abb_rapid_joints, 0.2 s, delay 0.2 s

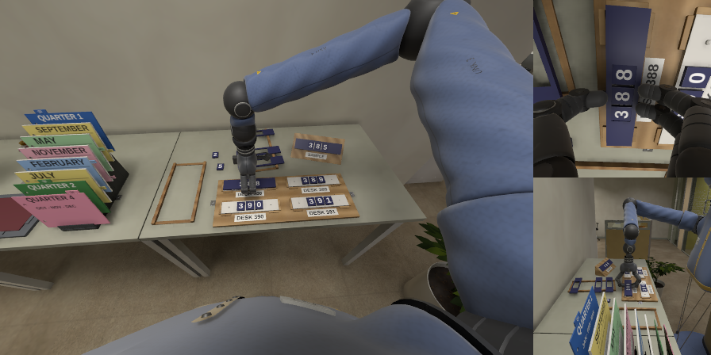R joints 105 13 -110 117 -69 6 8, 591 74 26, -1 1 -100, -100 -8 1, 40, tips 0 -32 159, 15 31 160, -15 31 160. Torso joints 575. Base. Head 1 50. Camera 134 -2 607, 64 1 -76, 1 -100 0
MoveAbsJ [105.0,13.1,-109.6,116.7,-69.0,6.0,7.8], vmax, fine, tool0;
g_MoveTo 40.4;
Set_thumb [0.0,-31.9,158.8];
Set_index [15.2,31.0,159.8];
Set_middle [-15.2,31.0,159.9];
Set_torso [575.3];
Set_base [0.0,0.0,0.0];
Set_head [0.6,49.6];

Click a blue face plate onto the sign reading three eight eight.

MoveAbsJ [104.9,13.1,-109.6,116.8,-68.9,5.8,7.8], vmax, fine, tool0;
g_MoveTo 25.7;
Set_thumb [0.0,-29.1,157.5];
Set_index [15.2,28.3,159.6];
Set_middle [-15.2,28.4,159.6];
